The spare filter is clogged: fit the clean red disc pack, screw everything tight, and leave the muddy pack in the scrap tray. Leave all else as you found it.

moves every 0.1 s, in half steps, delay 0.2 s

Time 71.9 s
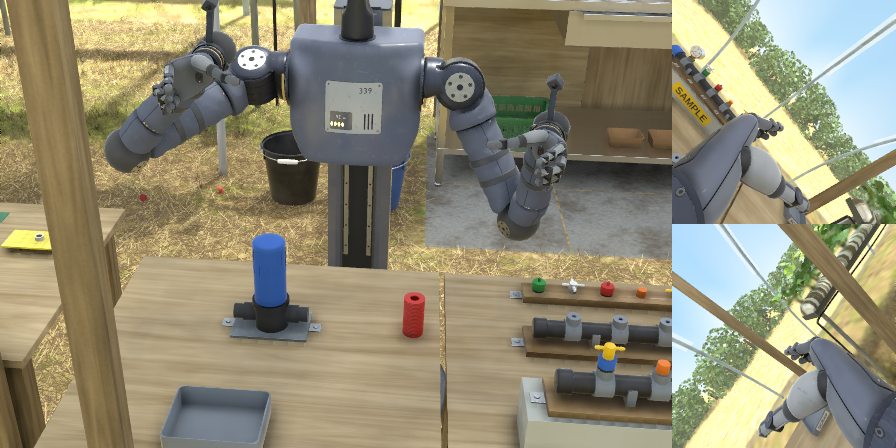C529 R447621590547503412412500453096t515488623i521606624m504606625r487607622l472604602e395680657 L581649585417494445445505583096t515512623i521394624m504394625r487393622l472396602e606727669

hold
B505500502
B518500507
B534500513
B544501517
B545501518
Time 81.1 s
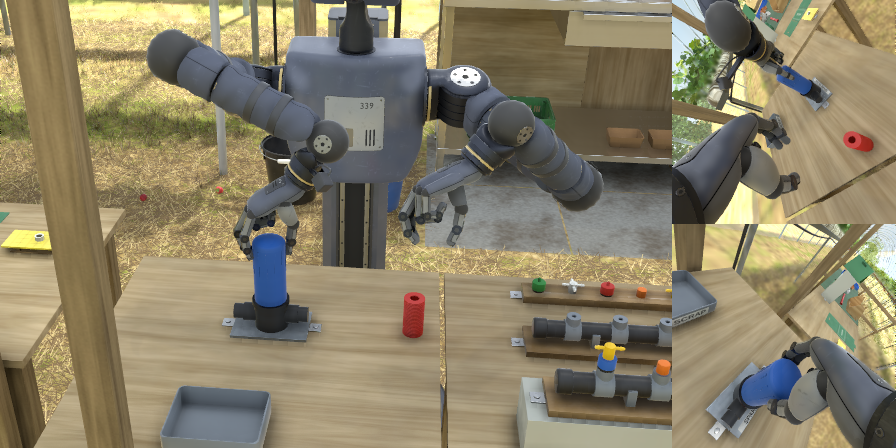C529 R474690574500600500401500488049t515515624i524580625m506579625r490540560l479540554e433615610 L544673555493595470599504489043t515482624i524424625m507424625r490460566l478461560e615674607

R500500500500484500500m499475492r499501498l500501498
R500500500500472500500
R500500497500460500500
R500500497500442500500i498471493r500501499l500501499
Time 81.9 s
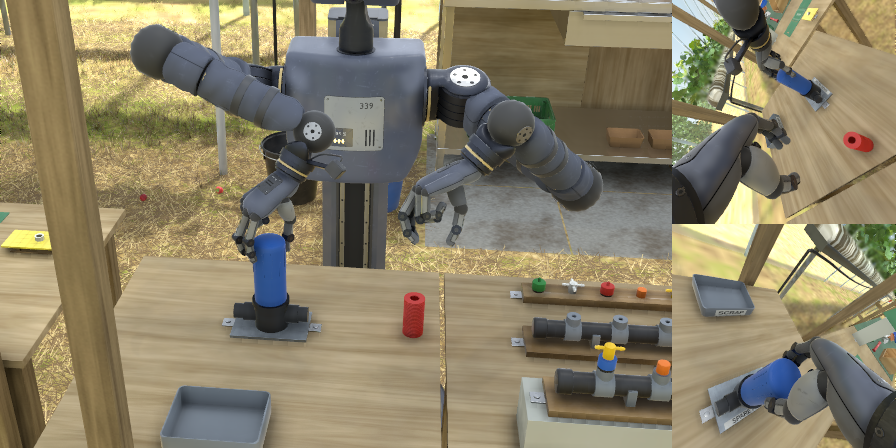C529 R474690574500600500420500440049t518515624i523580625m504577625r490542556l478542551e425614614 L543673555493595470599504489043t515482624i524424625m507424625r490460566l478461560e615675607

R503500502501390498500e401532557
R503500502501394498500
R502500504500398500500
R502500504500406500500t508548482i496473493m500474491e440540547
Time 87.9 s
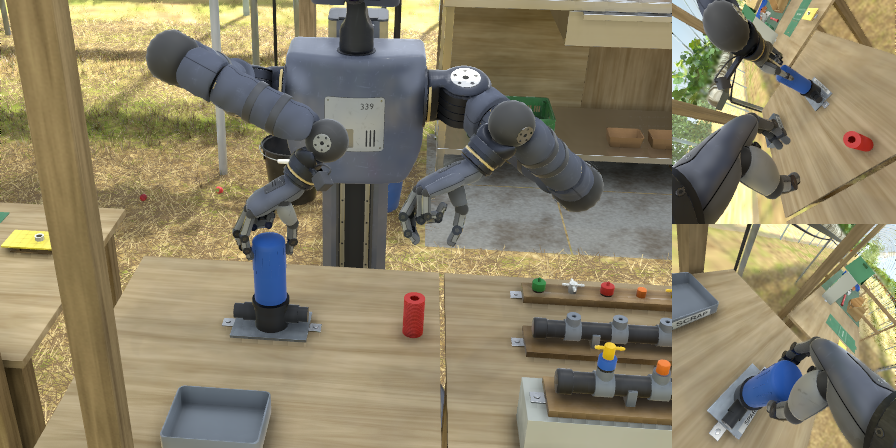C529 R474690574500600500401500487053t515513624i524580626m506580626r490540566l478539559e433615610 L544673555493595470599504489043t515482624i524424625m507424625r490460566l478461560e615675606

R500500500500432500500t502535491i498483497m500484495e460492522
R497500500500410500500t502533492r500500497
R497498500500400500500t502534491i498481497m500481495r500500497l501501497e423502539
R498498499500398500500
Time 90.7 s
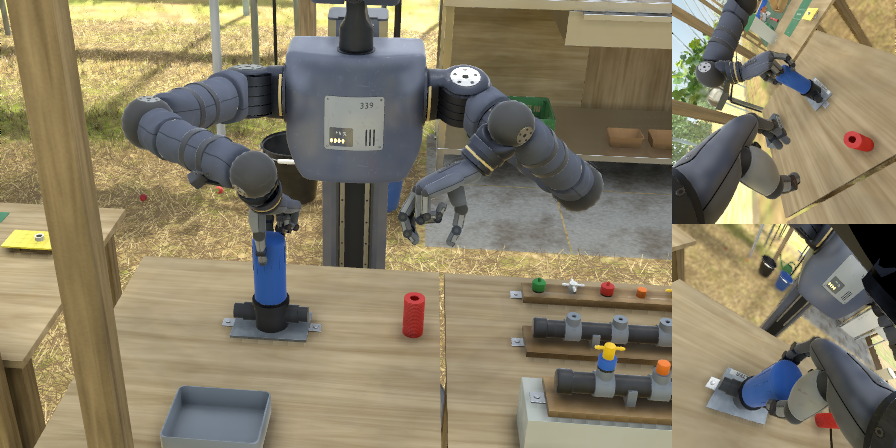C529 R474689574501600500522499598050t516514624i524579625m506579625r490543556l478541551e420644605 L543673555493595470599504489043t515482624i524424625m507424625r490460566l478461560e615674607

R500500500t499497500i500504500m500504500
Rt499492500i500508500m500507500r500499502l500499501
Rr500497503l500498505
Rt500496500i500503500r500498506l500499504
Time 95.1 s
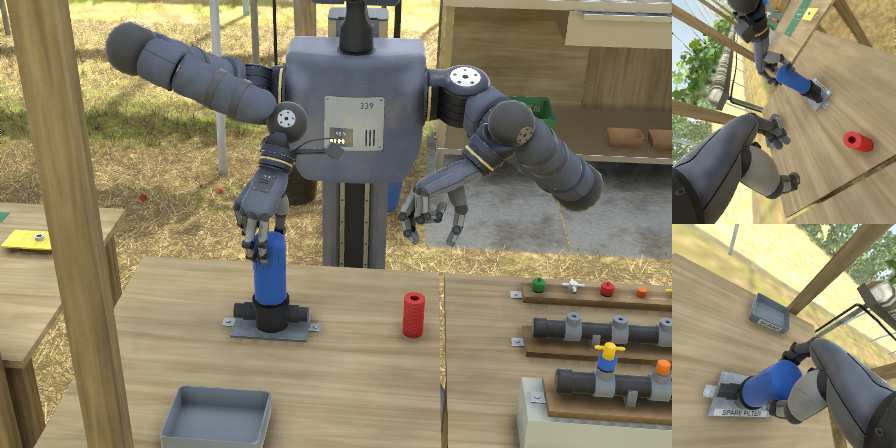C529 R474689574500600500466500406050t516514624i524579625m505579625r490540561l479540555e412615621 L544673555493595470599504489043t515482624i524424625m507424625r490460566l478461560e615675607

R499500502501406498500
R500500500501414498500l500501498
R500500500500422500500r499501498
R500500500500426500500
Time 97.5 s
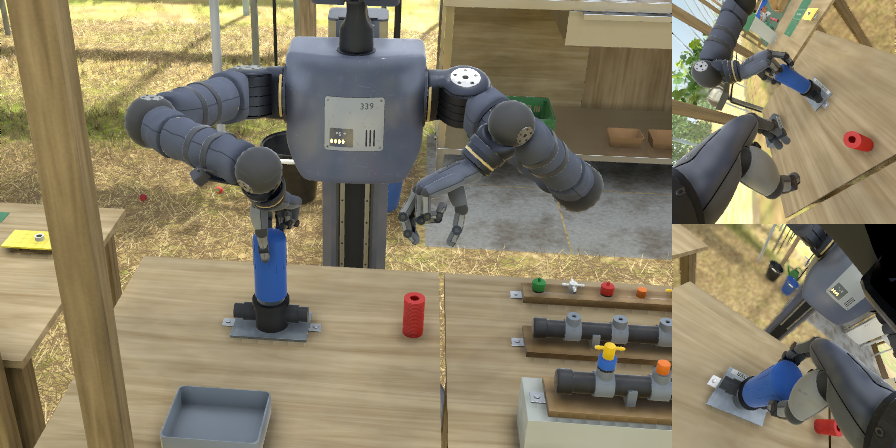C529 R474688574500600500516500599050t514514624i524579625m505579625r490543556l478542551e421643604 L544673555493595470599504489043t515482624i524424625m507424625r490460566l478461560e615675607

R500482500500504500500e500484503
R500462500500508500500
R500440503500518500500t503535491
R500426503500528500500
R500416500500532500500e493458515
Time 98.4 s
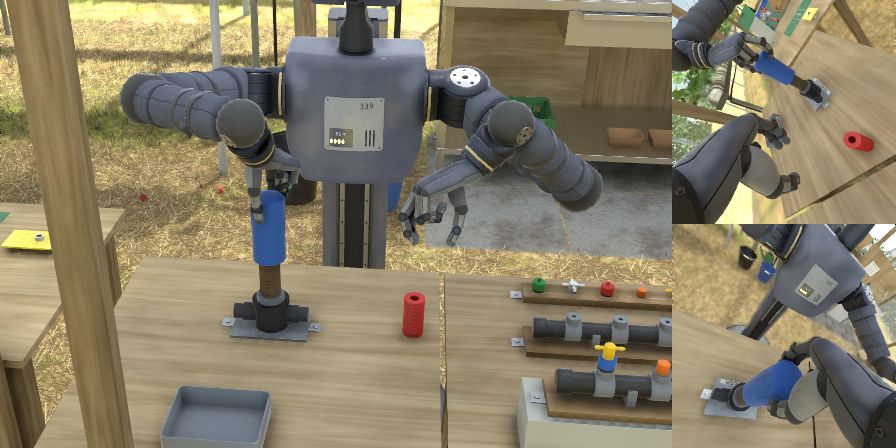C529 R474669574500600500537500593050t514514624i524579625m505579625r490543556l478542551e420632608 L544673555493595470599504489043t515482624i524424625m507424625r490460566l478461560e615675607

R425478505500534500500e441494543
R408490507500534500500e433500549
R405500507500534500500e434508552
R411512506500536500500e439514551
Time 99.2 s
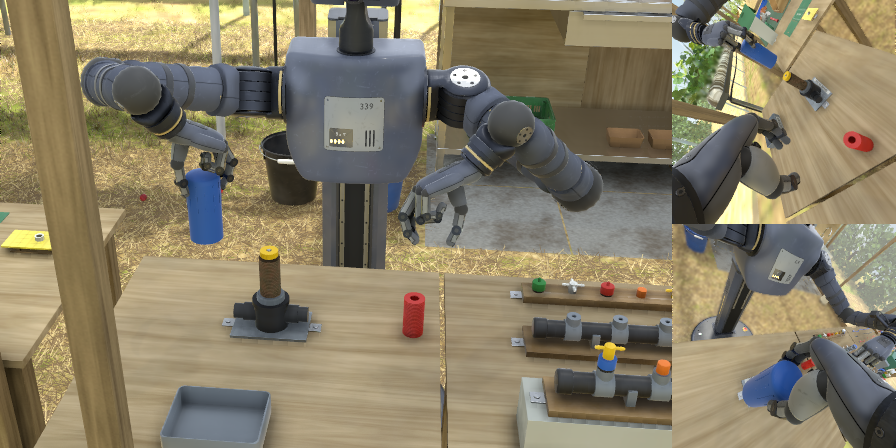C529 R445660576500600500582500557050t514514624i524579625m505579625r490543556l478542551e397633626 L544673555493595470599504489043t515482624i524424625m507424625r490460566l478461560e615675607

R470574502499534502500t504535491
R476586501500534500500
R479594501498532499500e471534541
R483592502498534499500e474526543
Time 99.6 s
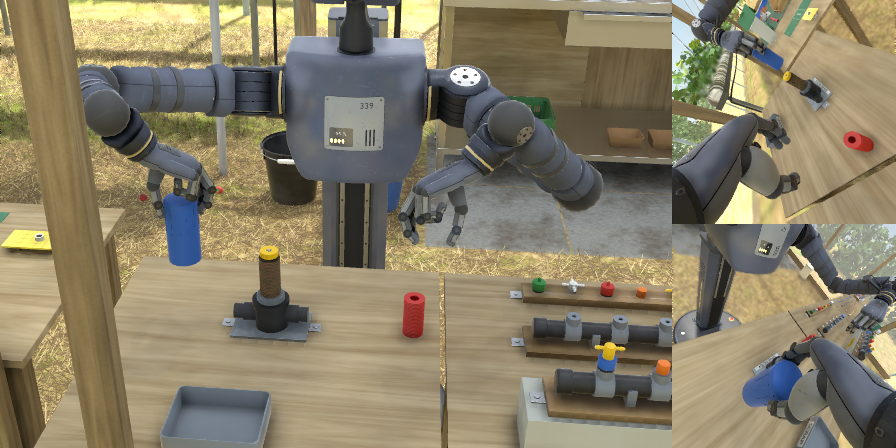C529 R436673576500600500594500533050t514514624i524579625m505579625r490543556l478542551e388640636 L544673555493595470599504489043t515482624i524424625m507424625r490460566l478461560e615675607

R488584503500534500500
R493570502500532500500
R497558500499528502500
R500544500499520502500
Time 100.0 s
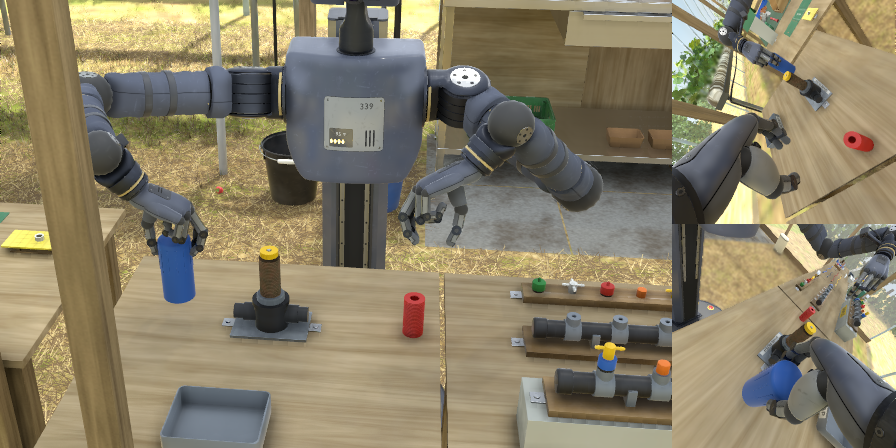C529 R432693577500600501600500508050t516514624i524579625m505578625r490543556l478542551e382646644 L543673555493595470599504489043t515482624i524424625m507424625r490460566l478461560e615675607

R500532500498514499500
R500524500
R500518500t501527494i498486498m501486496
R502510501t500509499i499495500m500495499
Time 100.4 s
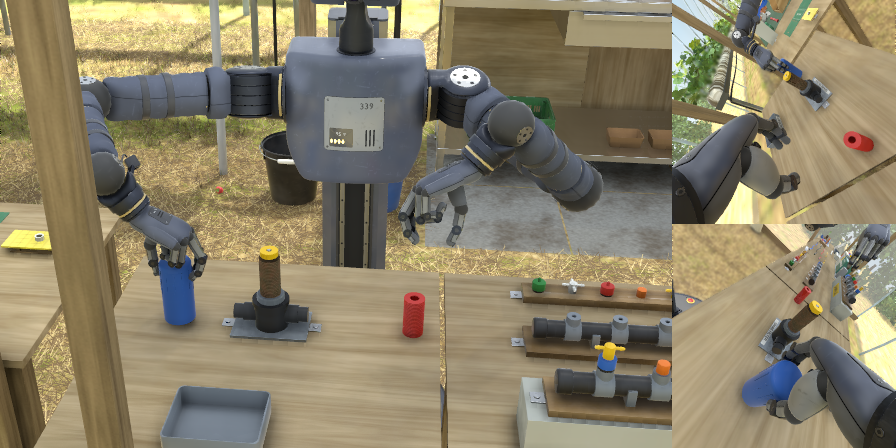C529 R432704576500600500600500492050t516514624i524579625m505578625r490543556l478542551e380650648 L544673555493595470599504489043t515482624i524424625m507424625r490460566l478461560e615675607

Rt500499500i500501500m500501500
Rt500498500i500502500m500502500
Rt500498500i500504500m500504500
Rt500497500i500504500m500504500
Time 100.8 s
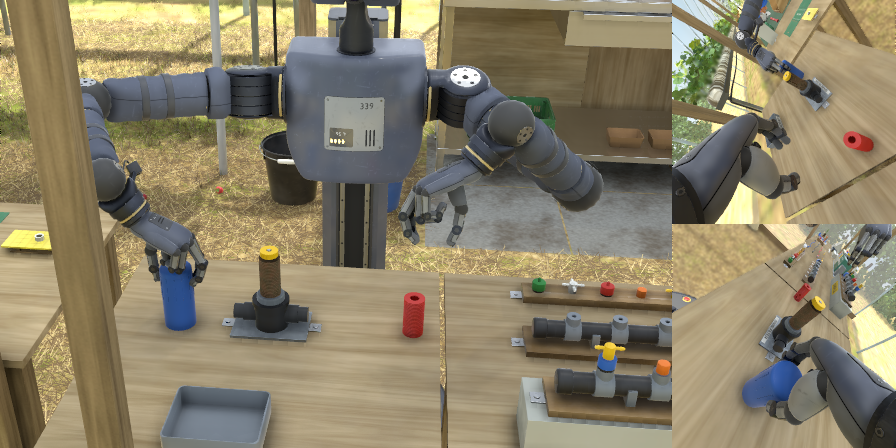C529 R432706576500600500600500491052t515512624i524580626m505579625r490543556l478542551e380651648 L544673555493595470599504489043t515482624i524424625m507424625r490460566l478461560e615675607

R500502500t500492500i500508500m500508500r500498504l500498504
R500500500t500495500i500504500m500505500l500499503
Rt500498500m501503500r500498507l501498506
Rr500500504l500500503
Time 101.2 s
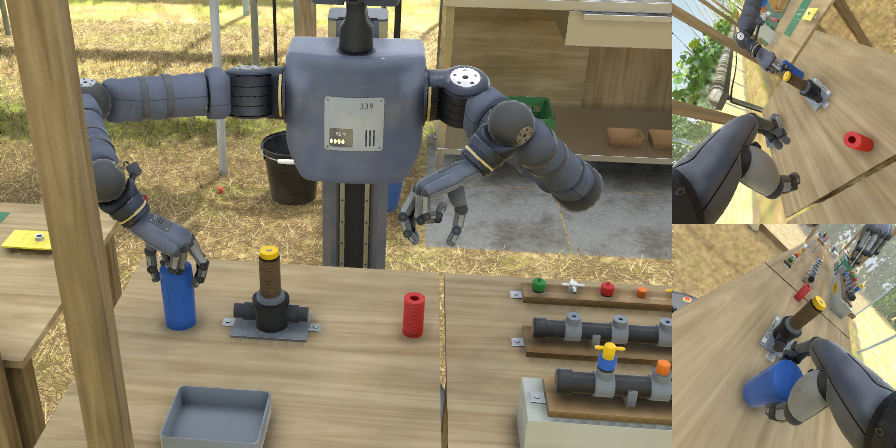C529 R432706577500600500600500491059t515510624i524584626m506583625r490543556l478542551e380651648 L544673555493595470599504489043t515482624i524424625m507424625r490460566l478461560e615675607

Rr500500503l500500503
Rr500500502l500500502 L500500500
Rr500500502
Rr500500502
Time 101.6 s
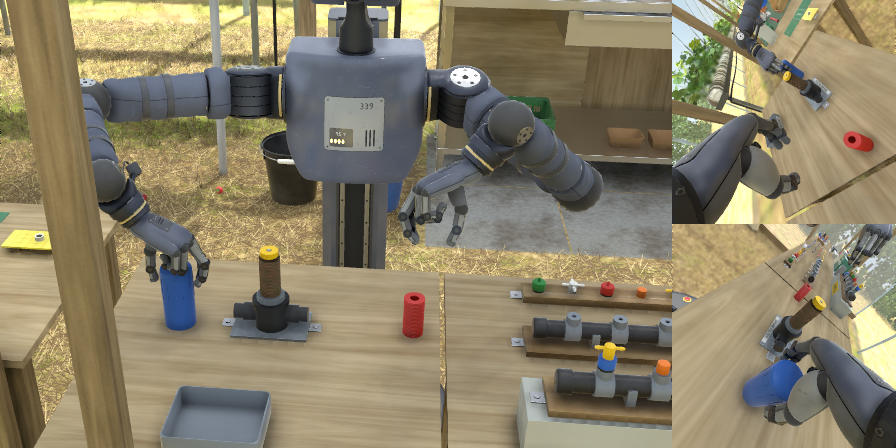C529 R432706576500600500600500491066t515506624i524587626m506587625r490541563l478540557e380651648 L544673555493595470599504489043t515482624i524424625m507424625r490460566l478461560e615675607

Rr500500502l501500501
R500496500t500496500i500504500m500504500 L497500500
R500478500r500499501 L488500503501506498500
R500460500500504500500l500499501 L474500507502514497500
R500456500502522497500 L452502513504522495500
R497458500503540492500 L434502516505530494500
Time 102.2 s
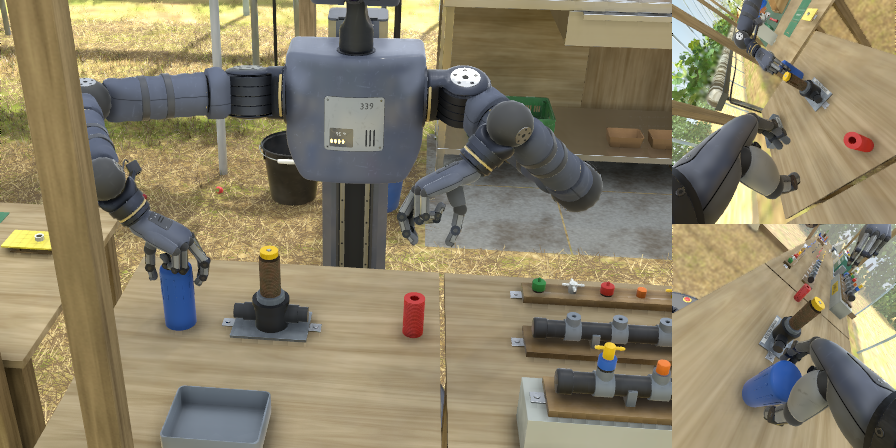C529 R432704576500600500600500491071t515504625i524590626m507590625r490541566l479540559e380651648 L542673555493595470599503488043t515482624i524424625m507424625r490460566l478461560e615674606

R494462501505552491500 L417502521509540492500
R494464501503558490500e486496550 L406502523510546490500
R493466499503558490500 L402502525510548490500
R487470500505558491500t500504500i500496500m500496500 L402502525507546491500
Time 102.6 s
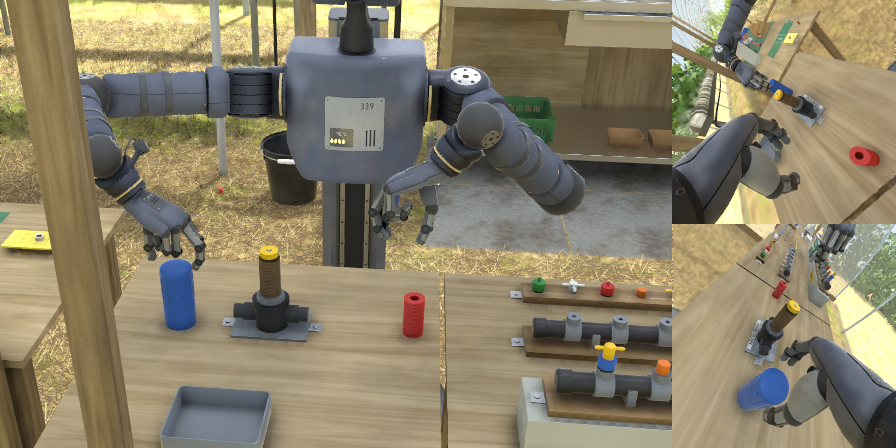C529 R432695577504600502594496466074t515503625i524591626m507591625r490540566l479539560e378650655 L529673559492597476594500466043t515482624i524424625m507424625r490460566l478461560e603673599

R482474501505558491500t500505500m500495500 L402504525507542491500e407464475
R474478500503560490500i500496500m500495500 L401504526509540492500e415446482
R470480499503560490500t500504500i500496500m500495500 L403506526508540493500e416436487
R467482500505558491500t500504500i500495500m500496500e497510523 L403510526508540493500e407434495
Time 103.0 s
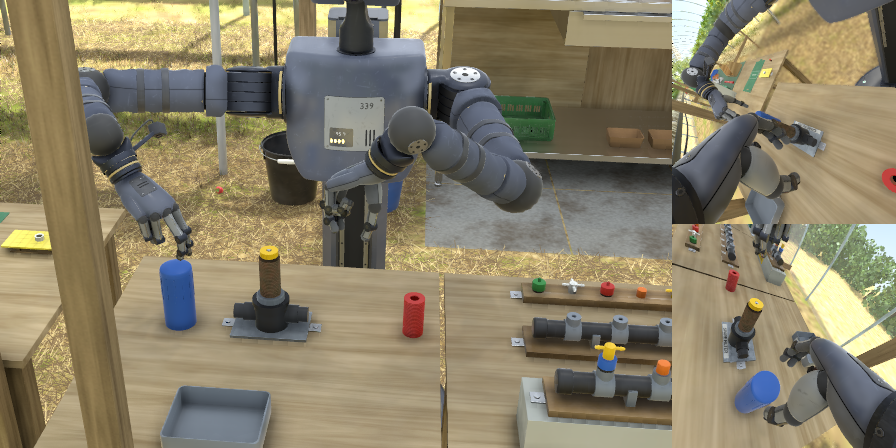C529 R429689576512599501570492429068t515505625i524588626m506588625r490540566l479539560e376650665 L507674565492599486577497436043t515482624i524424625m507424625r490460566l478461560e581666591

R464484500505558491500t499500500i499500500m500499500e497510533 L409516522508542493500e394436506
R464488500503560490500t500509500i499496500m500495499r500500499l500500499 L418518520506542492500e386446515
R464486500503560490500t500502500i500499500m500499500r499500500l501500500 L435518515506538492500e389458525
R464484500505558491500t501511499i500494499m500494499r500500499l500500499 L451518510507532495500e402472530
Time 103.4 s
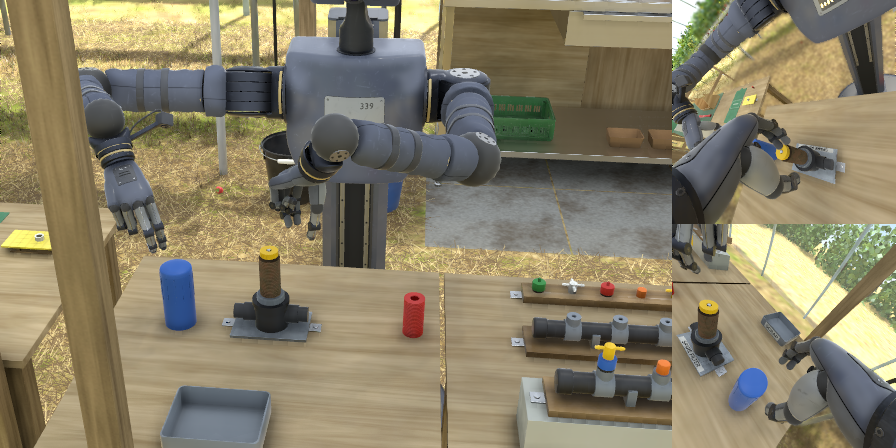C529 R423685576518598497537491408060t515509625i524584626m506584625r490540566l479539560e375653673 L489676570495600493556497417043t515482624i524424625m507424625r490460566l478461560e560652591

R466484501505558491500t500498500i501500500m500501500r500500501l500500501 L471516505505524497500e421484527
R467484500505558491500i500501500 L483512505502516497500e448492520
R468484498505560491500 L493506502
R468486498505558491500
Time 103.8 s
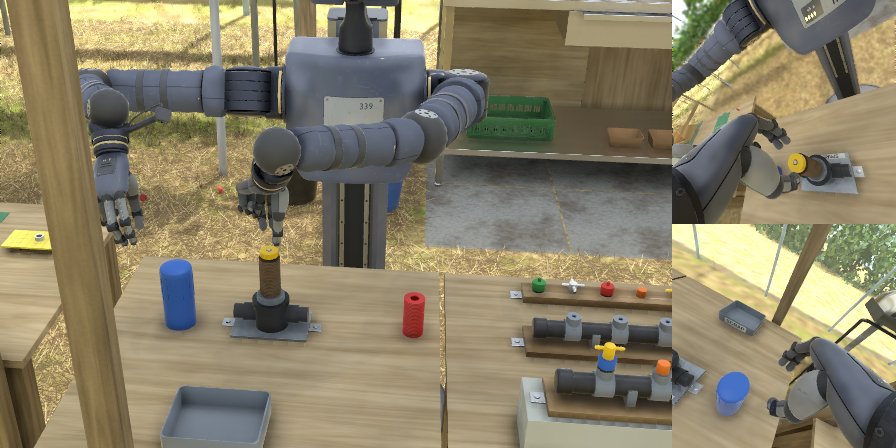C529 R415682576523597491493492401049t516516624i524580625m506580625r490540565l479539559e374655677 L476680573499600499532500405043t515482624i524424625m507424625r490460566l478461560e539646596

R472488501503552492500 L501500498500500500500
R476488499502544494500
R482492501502532494500
R487494500501522496500
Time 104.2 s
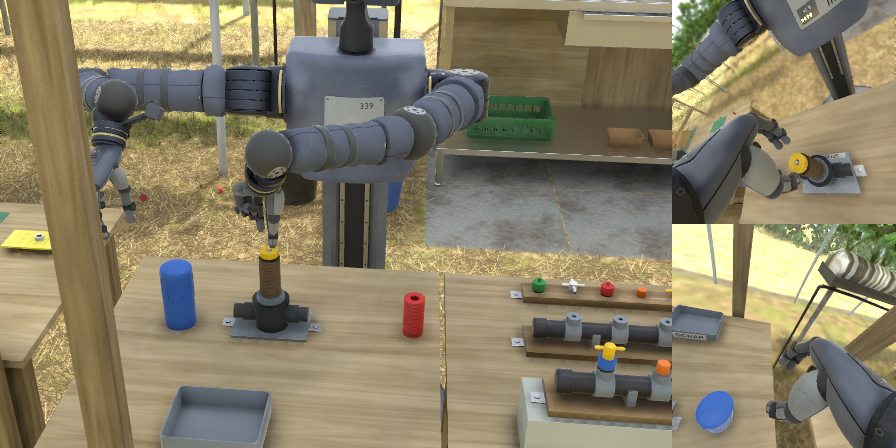C529 R407678575524596482447497415056t515512625i524582625m506582625r490540566l478539560e375654676 L474681574500600500527500404043t515482624i524424625m507424625r490460566l478461560e536645598

R496496499501512498500
R500498500
hold
hold
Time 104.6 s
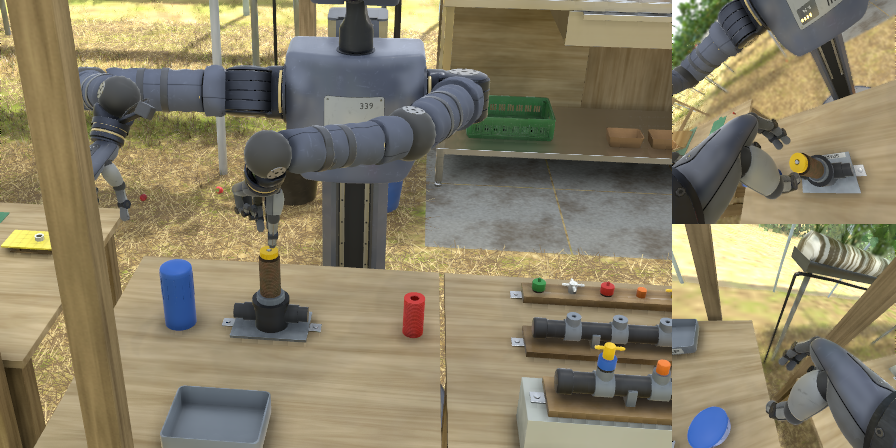C529 R404677575523595479432500426056t515512625i524582625m506582625r490540566l478539560e375653674 L474681574500600500527500404043t515482624i524424625m507424625r490460566l478461560e536645598

L500518500
L500538500t501492499i500504500m500504499r500499499l500500499e509512495
L500544500t500498500i500502500m500502500r500499500e508514493
L500538500t501488498i500506499m500506498r500500499e508516496
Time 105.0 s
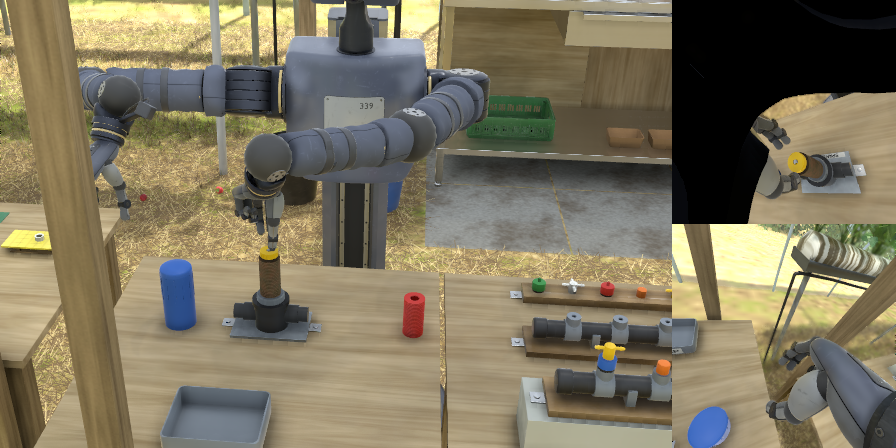C529 R404677575523595479432500426056t515512625i524582625m506582625r490540566l478539560e375653674 L474684574500600500527500404043t515482624i524424625m507424625r490460566l478461560e536646598

L502522501t499502500i500499500m500500501r500500501l501500500
Li500499500
L500500500t500506501
Lt500498501i500503500m500504500
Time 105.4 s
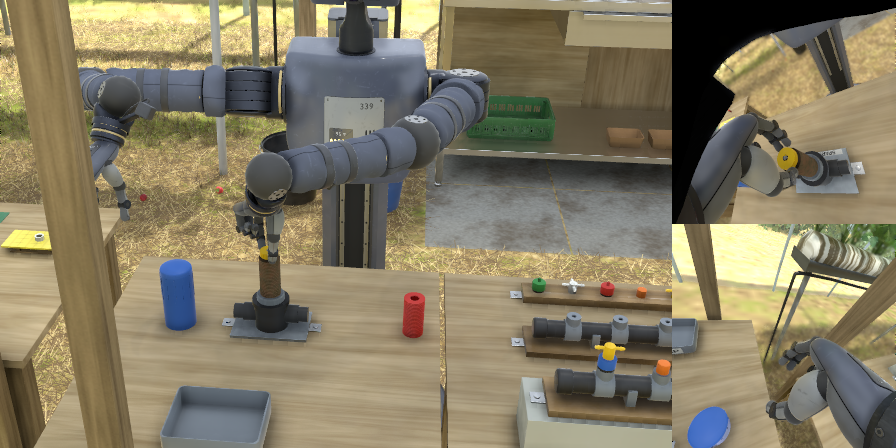C529 R404677575523595479433500426056t515512625i524582625m506582625r490540566l478539560e375653674 L474691574500600500527500404034t515476623i524428625m507428625r490460566l479461559e538649597

Lt500489501i500511501m500513500
Lt500488500i500511500
Lt500489500i500511500m500506500
Lt501493498i499504499m499505498r500500499
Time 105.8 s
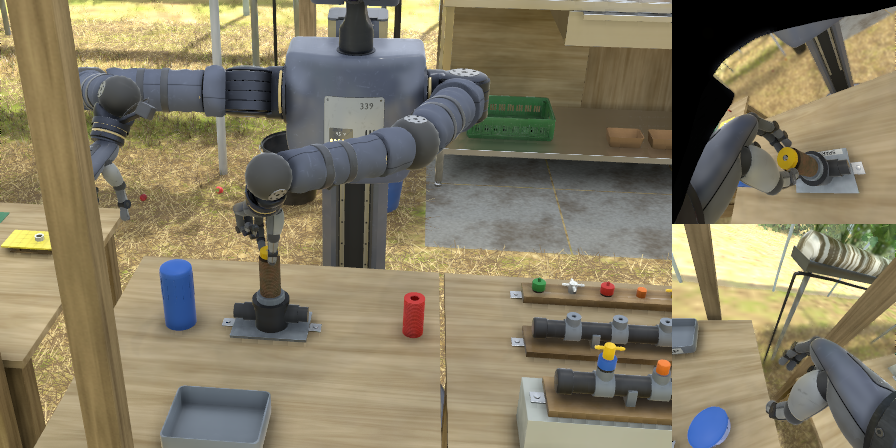C529 R404677575523595479433500426056t515512625i524582625m506582625r490540566l478539560e375653674 L474691574500600500527500404027t515475625i524432626m507433626r490460566l479461559e537649597

Lt502480494i498509497m499510495r500500497l500500498
Lt503469487i497514494m499516492
Lt504466486i498517494m499518491r500500497l501500497
Lt504466486i498517494m499519491r500500497
Lr500500497l501499497
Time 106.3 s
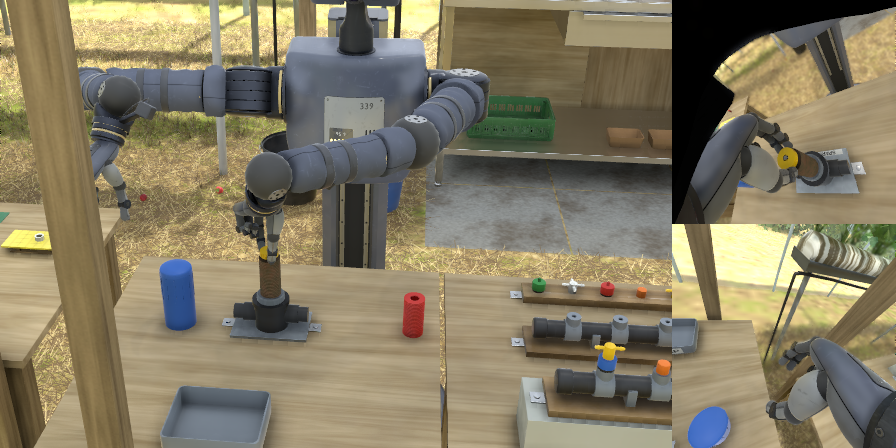C529 R404677575523595479433500426056t515512625i524582625m506582625r490540566l478539560e375653674 L474691574500600500527500404024t515473625i524435626m506434626r490460564l479461558e537649597

Lm500520491r500500497
Lt504467487r500500497l500500498
Ll500500498
Lr500499497l500500498
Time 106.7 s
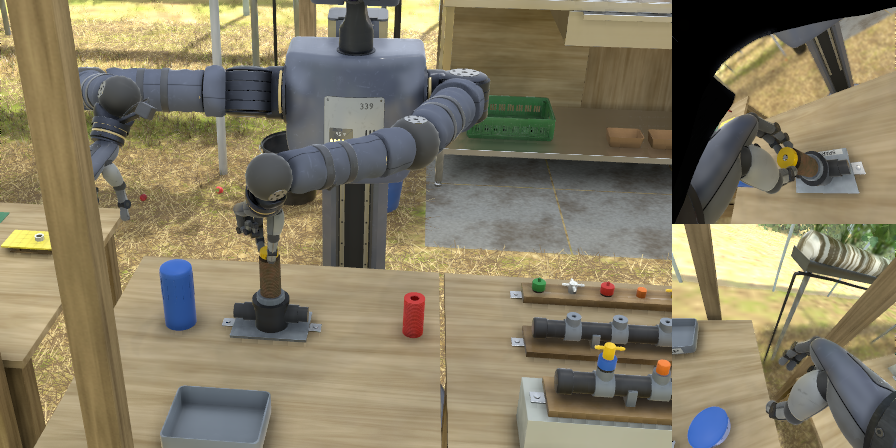C529 R404677575523595479433500426056t515512625i524582625m506582625r490540566l478539560e375653674 L474691574500600500527500404023t515473624i525435625m505434626r490460560l479460555e537649597

L502498501500492500500
L502498501500482500500
L502498501500470500500r499499499l500499499
L500498500498456499500
L500500500498438499500e584500480
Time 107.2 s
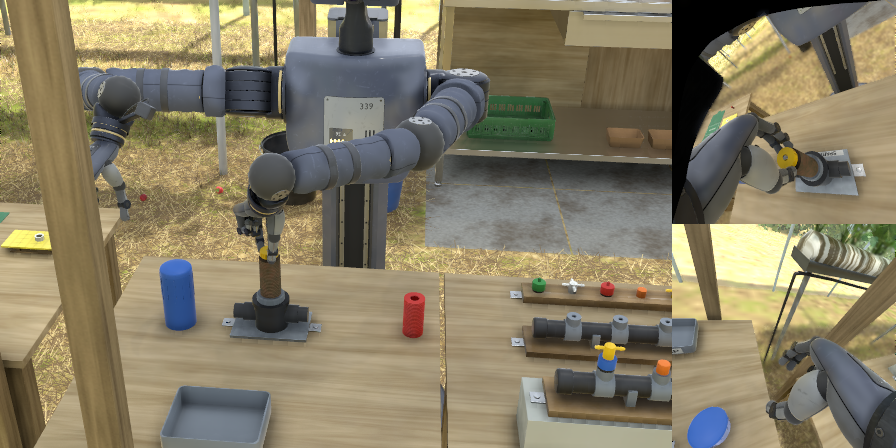C529 R404677575523595479433500426056t515512625i524582625m506582625r490540566l478539560e375653674 L474691574500600500533500406023t514473624i525435625m505434626r491459557l479460552e540649596

L500500500499422502500t506467487r500499499l500499499
L500500500499406502500e605480486
L500500500500396500500
L500498500500398500500e581440507
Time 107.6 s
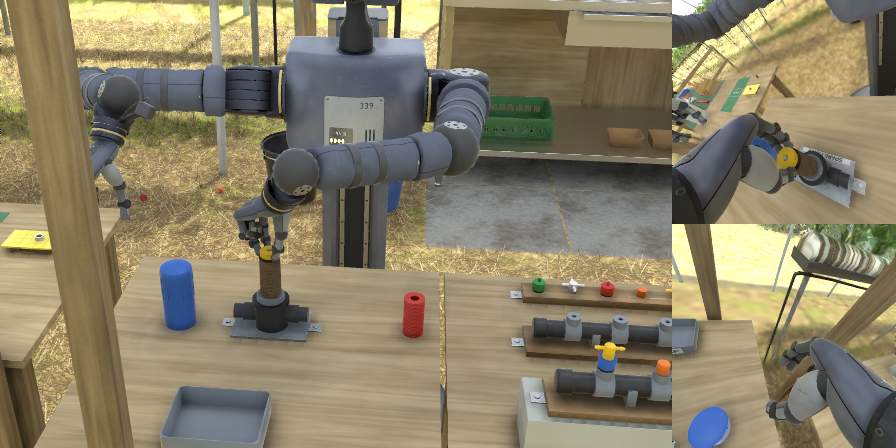C529 R404677575523595479433500426056t515512625i524582625m506582625r490540566l478539560e375653674 L474691574500600500570500429023t513473624i525436625m506434626r490458557l478459551e557650591

L500498500500406500500e553418516
L500500500500414500500
L500500500500420500500e500396533
L500498500500424500500t507466487i496517494r500499499
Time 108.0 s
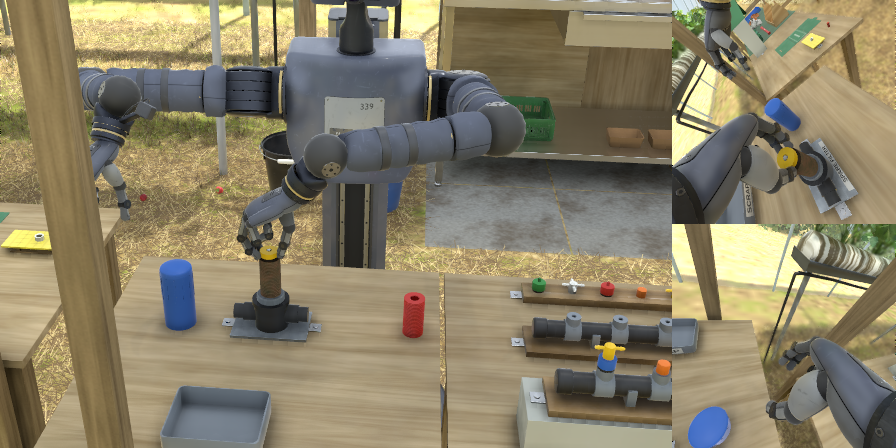C529 R404677575523595479433500426056t515512625i524582625m506582625r490540566l478539560e375653674 L474691574500600500600500495023t513473624i525436625m506434626r490458556l478458551e574638592

L501498498498424499500
L501500498498424499500
L501500498500424500500t505469489i498516495m500518492e448450533
L501500498501416498500t504471489i498515495m500517492e458498505
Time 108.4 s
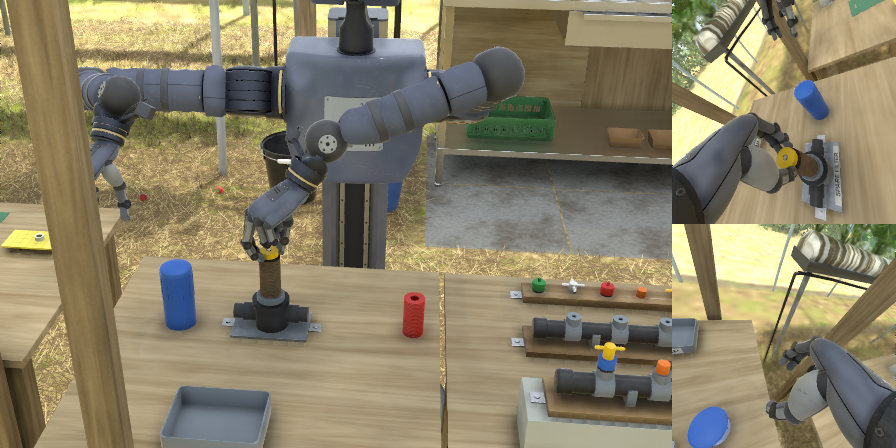C529 R404677575523595479433500426056t515512625i524582625m506582625r490540566l478539560e375653674 L474691574500600500587500550023t515473624i524435625m505434626r490457556l478458551e570616600

L501500498501402498500t504474491i498514496m500516493e454532484
L500498500500392500500e441556474
L500498500499388502500t503474491e433576472
L500498500500396500500t502474491e432584477
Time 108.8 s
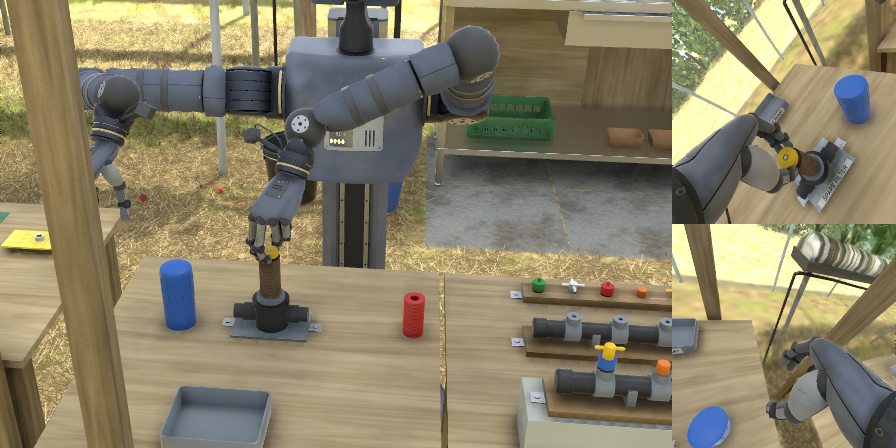C529 R404677575523595479433500426056t515512625i524582625m506582625r490540566l478539560e375653674 L474691574500600500540500592024t516473625i524435626m506434626r490457556l478458551e560612603

L500498500500412500500t502470489i497516495m500516493e437580483
L500498500500436500500t501484496i499508498m500509497e452558493
L503498500502464501500t501500500i500499500m500501500
L503500500503484500500t502501500i500498500m500499500
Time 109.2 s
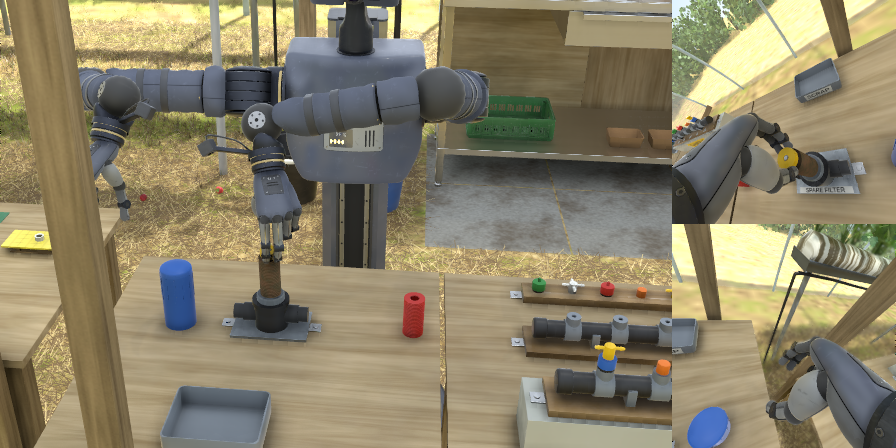C529 R404677575523595479433500426056t515512625i524582625m506582625r490540566l478539560e375653674 L474690574500600500474500596024t516473625i524435626m506434626r490457556l478458551e546629598

L502500501t502502500i500497500m500497500
Lt501503500i500496500m500496500
Lt501506499i500493499m500493499r500501502l500501501
Lt500505499i500495499r500502506l501503503
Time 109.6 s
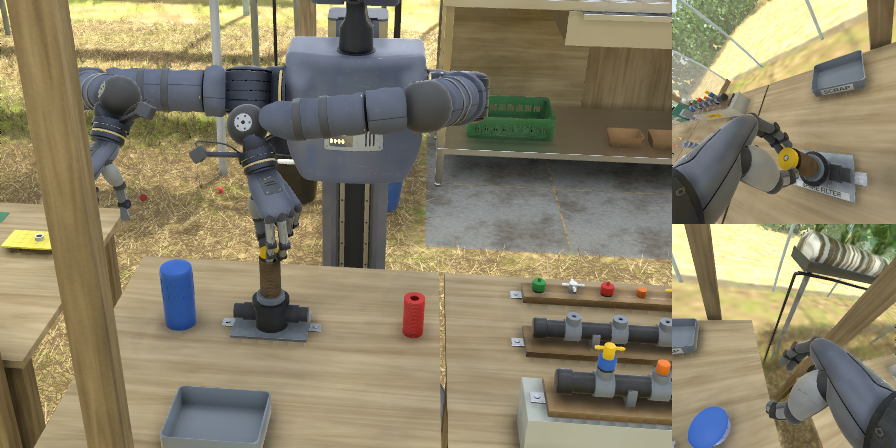C529 R404677575523595479433500426056t515512625i524582625m506582625r490540566l478539560e375653674 L474690574500600500451500587028t515476625i524433626m506433627r490457556l478458551e542633598

Lt499502500m500497499r500501504l501502505
Lr500503504l500501504
L500500500500506500500t499498500r500501505l500500502
L500500500500516500500l500499503
